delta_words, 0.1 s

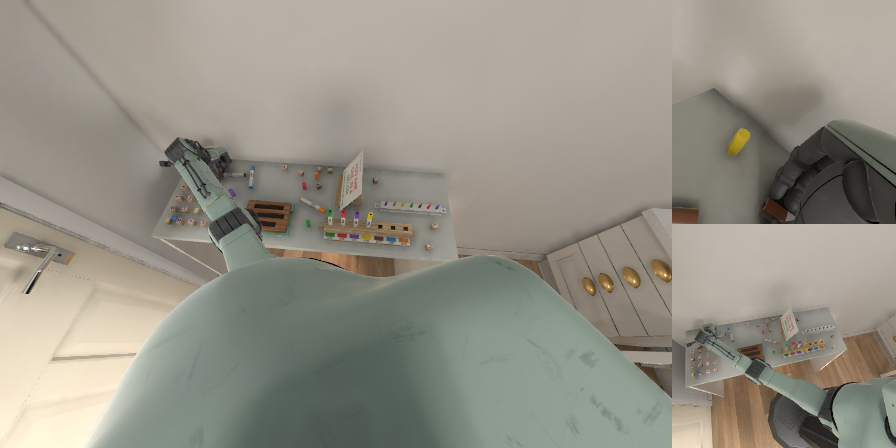R -475 720 621, 0 100 0, 0 0 100, 21, tips 19 36 149, 30 76 150, 8 76 150, -13 49 80. Base. Head -33 62. Camera 739, 0 88 47, 100 0 0

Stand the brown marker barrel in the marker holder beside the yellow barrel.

R down 3 tipaway 0t500500500m501500500r500500500 B500500500
